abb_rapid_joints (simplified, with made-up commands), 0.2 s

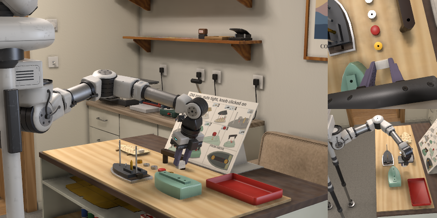R joints -27 101 102 93 89 98 26, 759 -89 76, -1 37 -93, 100 0 -1, 30. Torso joints 653. Base. Camera -355 -1483 580, 59 79 -17, 80 -60 0
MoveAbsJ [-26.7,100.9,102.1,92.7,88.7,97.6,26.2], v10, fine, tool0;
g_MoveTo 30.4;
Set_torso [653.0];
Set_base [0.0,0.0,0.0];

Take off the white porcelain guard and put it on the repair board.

MoveAbsJ [-26.1,98.7,104.3,92.2,91.0,95.3,25.6], v150, fine, tool0;
g_MoveTo 21.5;
Set_base [0.0,-0.1,0.0];
